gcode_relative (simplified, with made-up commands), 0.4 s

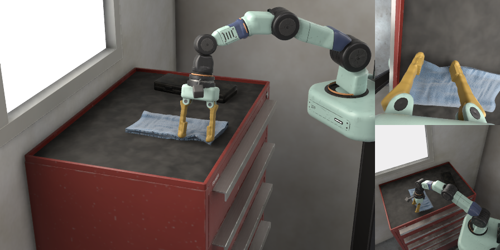R 499 -37 25, 22 20 -95, 68 -74 0, 58. Camera 1143 1235 693, -40 -82 -41, -90 44 -1

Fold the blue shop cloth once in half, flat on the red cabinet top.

G91 G1 X0.9 Y-1.4 Z-4.1 A-0.4 B0.2 C0.0 S48.4
